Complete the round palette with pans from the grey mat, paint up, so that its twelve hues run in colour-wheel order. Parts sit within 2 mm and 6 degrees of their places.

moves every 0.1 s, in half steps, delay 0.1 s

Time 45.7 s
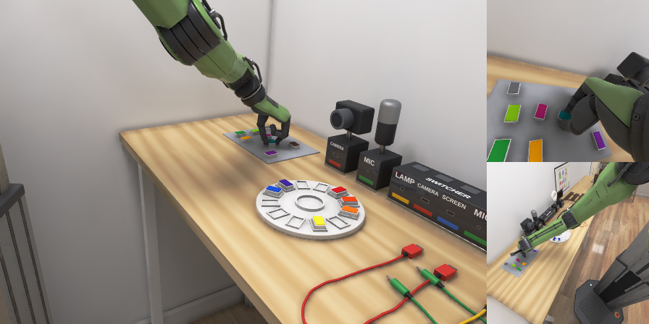C524 R521593499499599515600500503007t515530624i516559625m506544573r490540564e475517425

R500474498500496496500m500500497r500500497
R502466492502492492500m500500497
R506464482504484490500m500500497r500501497
R509468472506474490500
R507474466508468490500m500500497r500501497
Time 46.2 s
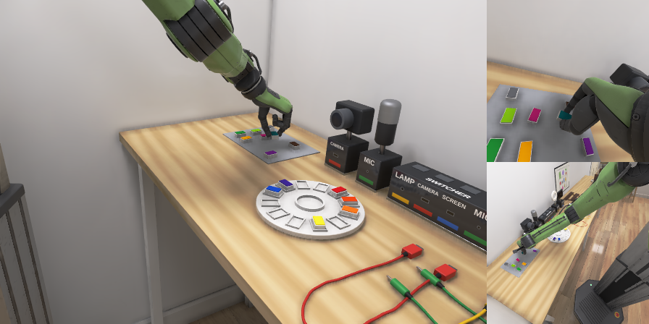C524 R522587497504599517599495510006t515530624i516559625m507544568r490540560e480514418

R505482462508464494500
R503486462506464496500m500500497r500501498
R501488464504464500500
R499490464502464502500
R499492462500462504500m500501498r500501499
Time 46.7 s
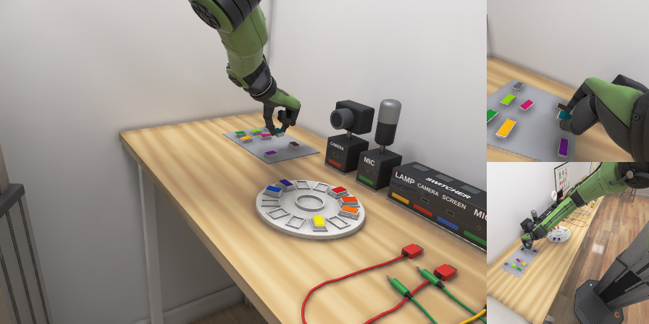C524 R524581486501597524589488544006t515530624i516559625m507544564r490542556e491500402

R499494462498462506500
R499496460496464508500
R501496458496466510500
R503496456494466510500
R503496452492464510500
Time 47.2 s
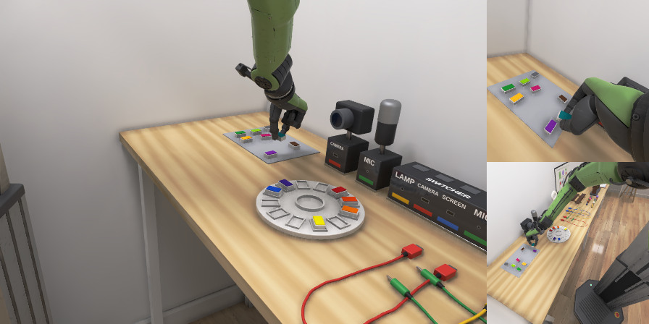C524 R523580476488597520571494570007t515530624i516559625m507545562r490543555e500484398

R503498444492464510500
R504500438492464510500
R502502430494464510500
R500502422494466508500
R494504412494466508500
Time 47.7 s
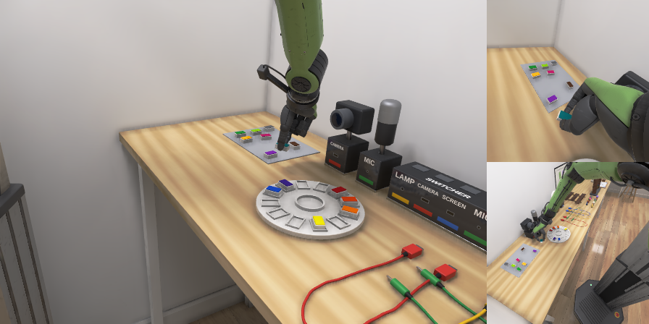C524 R524580460475597507543505590007t515530624i516559625m507545562r490543555e504474398

R486504404496464506500
R481506397500464504500
R477506395502466504500
R470510399504470500500
R468512409506474498500
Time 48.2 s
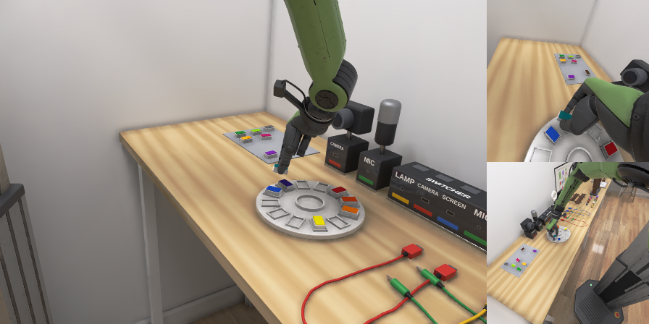C524 R520582430470595495508508599007t515530624i516559625m507545562r490543555e502474391

R472516431506482496500
R479522455504492492500
R487520478502498492500
hold
hold
